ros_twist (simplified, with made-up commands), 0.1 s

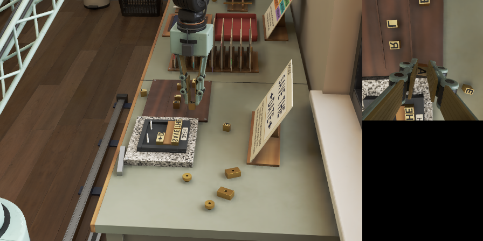R 728 -422 70, 0 0 -100, -11 -99 0, 20. Base. Camera -830 -664 923, 84 15 -51, 17 -99 -2

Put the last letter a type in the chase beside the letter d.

twist: {linear: {x: -0.199, y: 0.088, z: 0.061}, angular: {x: -0.02, y: -0.02, z: 0.23}}
gripper: {position: 0.012}
cmd_vel: {linear: {x: 0.000, y: 0.000}, angular: {z: 0.00}}
